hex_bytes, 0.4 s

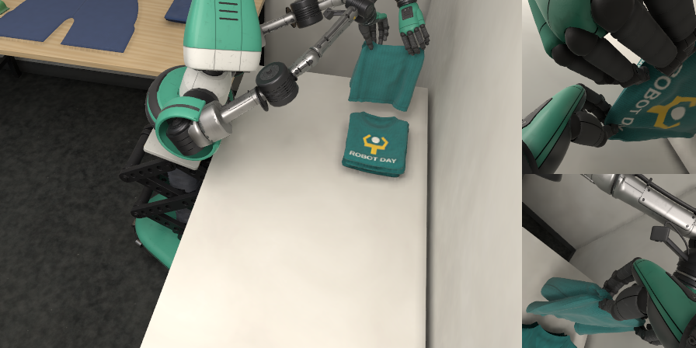R 354 981 1407, 30 95 -8, 31 -2 95, 2, tips 16 37 125, 22 55 125, 9 52 127, -13 47 122, -28 49 109. L 484 983 1377, 45 88 -17, 23 7 97, 1, tips 16 -39 124, 21 -59 124, 5 -52 128, -13 -49 121, -27 -51 109. Base. Camera 1268, 0 75 66, 100 0 0

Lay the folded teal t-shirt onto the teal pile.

814810913800800800FFF800800800800800800800800800800800800800800800849823904800800800FFF800800800800800800800800800800800800800800800800800800
